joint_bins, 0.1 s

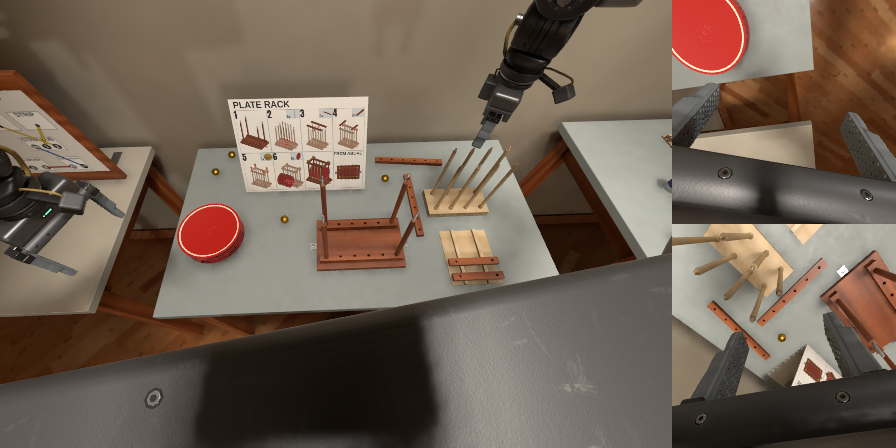R joints 119 48 -131 98 -69 16 85, 520 -424 1141, 0 0 -100, -78 63 0, 69. L joints 119 59 -122 129 -75 7 -143, 402 381 1133, 0 0 -100, -87 50 0, 110. Torso joints 896. Base. Head -11 61. Camera 114 -12 1573, 47 -9 -88, -18 -98 0

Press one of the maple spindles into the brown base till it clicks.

118 129 131 126 130 122 126 67 128 128 128 128 128 128 128 255 128 128 128 128 128 128
